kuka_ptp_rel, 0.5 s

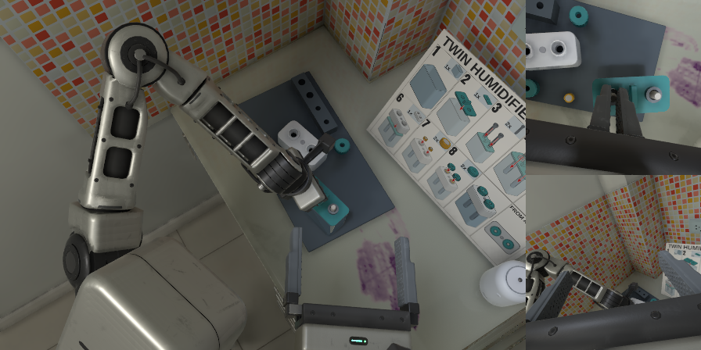R joints 80 12 -33 122 -118 71 41, 363 80 544, 40 91 -10, 89 -41 -17, 110. L joints -44 131 22 125 -109 44 81, 425 279 132, 37 5 -93, 11 -99 0, 8. Torso joints 471. Base. Camera 258 -7 1108, 8 34 -94, 93 -36 -5

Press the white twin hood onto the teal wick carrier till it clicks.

L: PTP_REL {A1 1.21, A2 -0.15, A3 -0.07, A4 0.21, A5 1.34, A6 0.42, A7 -1.02}
L: GRIP(24.3)
